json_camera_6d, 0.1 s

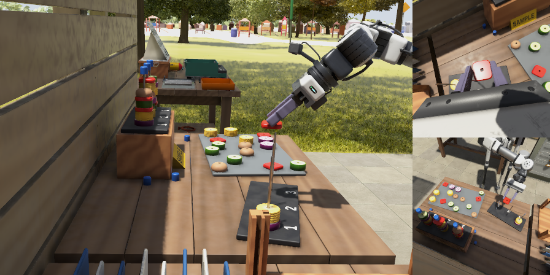R 149 -44 954, -72 63 30, 17 -26 95, 41. Base. Camera 403, 3 -96 -26
{"arm": {"position": [0.149, -0.044, 0.954], "rotation": [-0.675, -0.734, -0.077, 0.170, -0.256, 0.952], "gripper": 0.041}, "base": [0.000, 0.000, 0.000]}

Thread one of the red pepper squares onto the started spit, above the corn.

{"arm": {"position": [0.141, -0.031, 0.892], "rotation": [-0.673, -0.736, -0.072, 0.176, -0.254, 0.951], "gripper": 0.038}, "base": [0.000, 0.000, 0.000]}
